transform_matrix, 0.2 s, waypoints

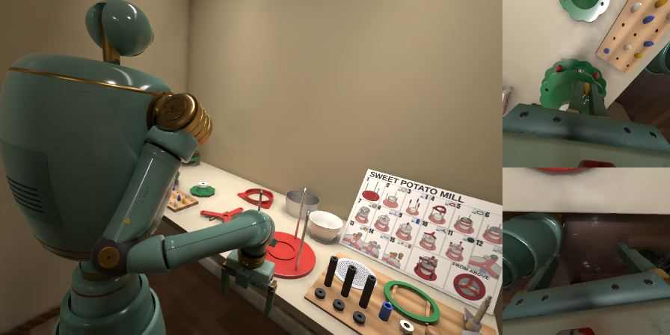R 60 -450 -1, 0 0 -100, 0 -100 0, 110. L 452 171 136, 0 -1 -100, -100 -7 0, 12. Base. Camera -387 -610 508, 87 37 -32, 42 -90 11
right matrix: 1.000 0.000 -0.001 0.060 0.000 -1.000 0.001 -0.450 -0.001 -0.001 -1.000 -0.001; gripper: 0.110
left matrix: 0.068 -0.998 -0.003 0.452 -0.998 -0.068 -0.007 0.171 0.007 0.003 -1.000 0.136; gripper: 0.012
base: 0.000 0.000 0.000

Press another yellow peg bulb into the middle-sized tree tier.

right matrix: 1.000 0.000 -0.001 0.060 0.000 -1.000 0.000 -0.450 -0.001 0.000 -1.000 0.000
left matrix: 0.068 -0.998 -0.001 0.451 -0.998 -0.068 -0.007 0.172 0.007 0.002 -1.000 0.127; gripper: 0.000
